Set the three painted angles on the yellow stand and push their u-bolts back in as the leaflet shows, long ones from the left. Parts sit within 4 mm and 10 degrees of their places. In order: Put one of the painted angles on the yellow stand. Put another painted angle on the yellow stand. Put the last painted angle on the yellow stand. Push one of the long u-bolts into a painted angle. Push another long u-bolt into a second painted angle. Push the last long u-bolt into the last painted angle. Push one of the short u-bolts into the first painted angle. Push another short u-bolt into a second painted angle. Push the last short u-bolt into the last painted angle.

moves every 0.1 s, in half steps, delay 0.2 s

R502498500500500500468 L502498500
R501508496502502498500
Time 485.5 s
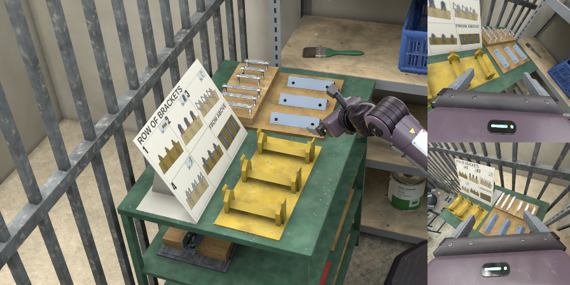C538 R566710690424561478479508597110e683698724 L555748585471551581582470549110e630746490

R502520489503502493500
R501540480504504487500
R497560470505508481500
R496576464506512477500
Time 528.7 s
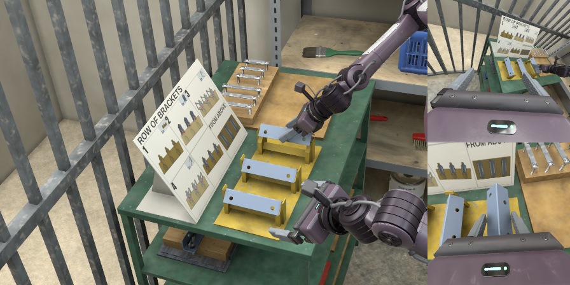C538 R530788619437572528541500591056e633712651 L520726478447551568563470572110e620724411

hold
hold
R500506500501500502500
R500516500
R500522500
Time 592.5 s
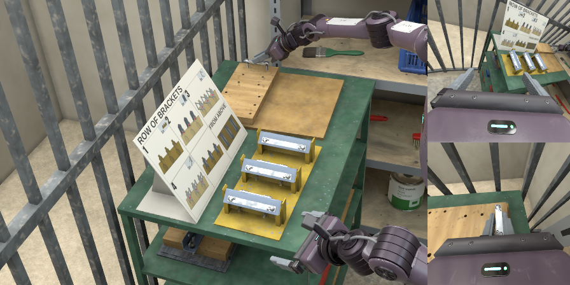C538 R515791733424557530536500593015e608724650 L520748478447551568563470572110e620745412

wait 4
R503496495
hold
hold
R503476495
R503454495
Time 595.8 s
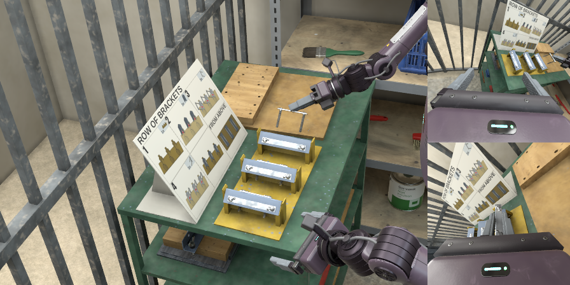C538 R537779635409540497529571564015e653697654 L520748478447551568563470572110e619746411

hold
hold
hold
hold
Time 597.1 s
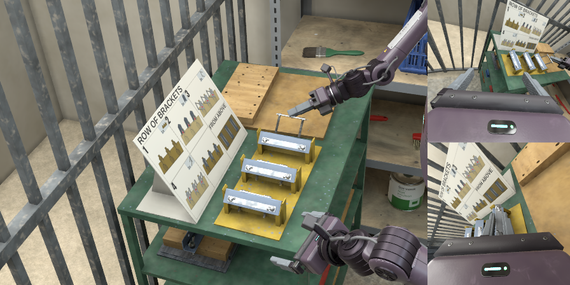C538 R535782634409540497529571565015e649701655 L520748478447551568563470572110e619746411

R487534466
R489528472
R494520481500500500515
R499510490
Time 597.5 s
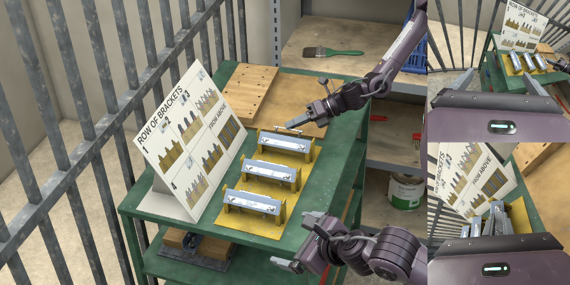C538 R532789627409540497529571565015e643709656 L520748478447551568563470572110e619746411

R502502496
hold
hold
hold
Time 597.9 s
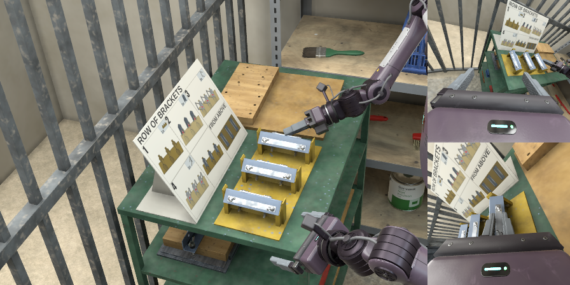C538 R531792625408540497529571564015e641712656 L520748478447551568563470572110e619746411

hold
hold
R505488509
R510472518
R511448522
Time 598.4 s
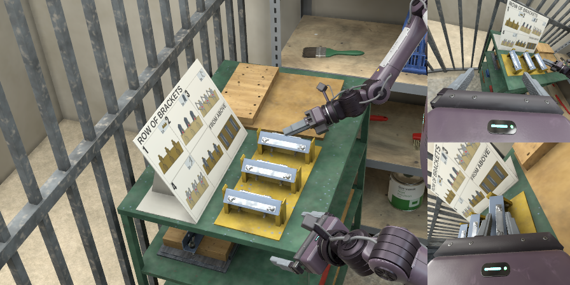C538 R531792625409540497529571565030e641712656 L520748478447551568563470572110e619746411

R514426520500500500540
R523414515
R533414508e568436478
R548424504
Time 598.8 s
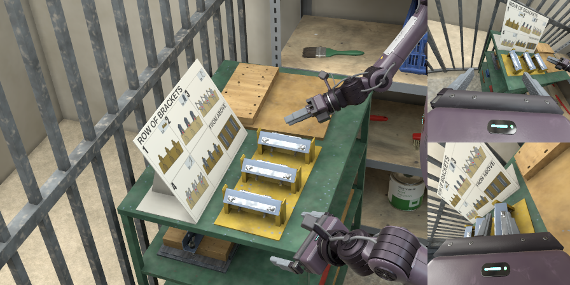C538 R533782629409540497529571565030e648703656 L520748478447551568563470572110e620746411

R558440503
R549458502
R533472501
R516488500
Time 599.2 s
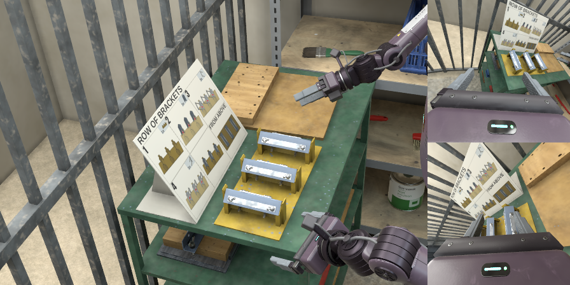C538 R543766631409541497529571564070e662688649 L520748478447551568563470572110e620746411

hold
hold
hold
hold
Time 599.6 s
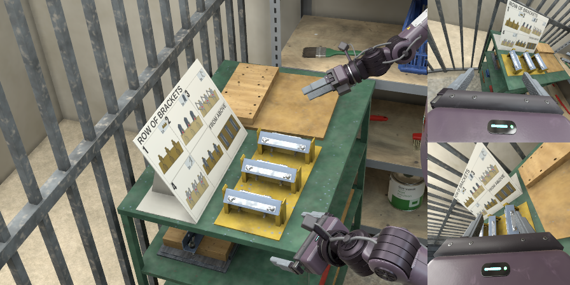C538 R547762631409541497529571564070e666684646 L520748478447551568563470572110e619745411

hold
hold
R504498499
hold
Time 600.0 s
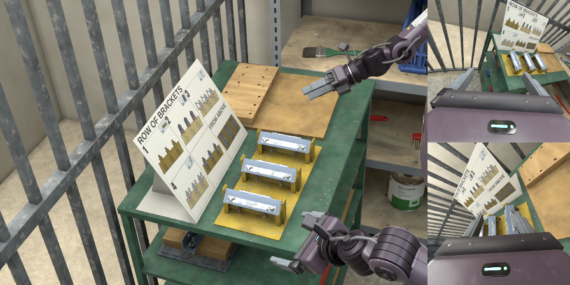C538 R548762631409540497529571564070e666684646 L520748478447551568563470572110e619745411

hold
hold
hold
hold
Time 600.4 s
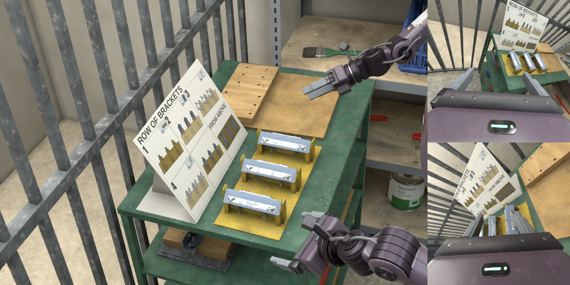C538 R548762631409541497529571564070e667684646 L520748478447551568563470572110e619745411

hold
hold
hold
hold
